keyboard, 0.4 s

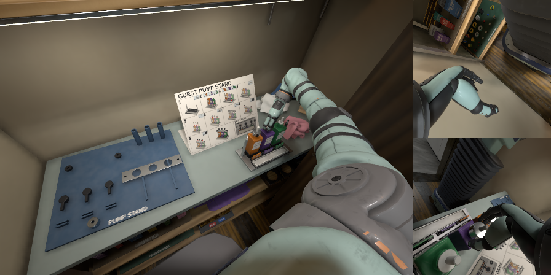R 289 498 529, 0 100 0, -72 0 -70, 43, tips 12 11 105, 20 67 105, 5 67 105. L -289 871 -236, 5 85 -53, 41 -50 -76, 39, tips 13 -4 104, 12 -75 105, 6 -36 62. Base. Head -31 46. Camera 1483, 1 74 67, 100 -2 0

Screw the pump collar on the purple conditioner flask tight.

R> x11 thumb 0 7 0 index 0 -5 0 middle 0 -5 0
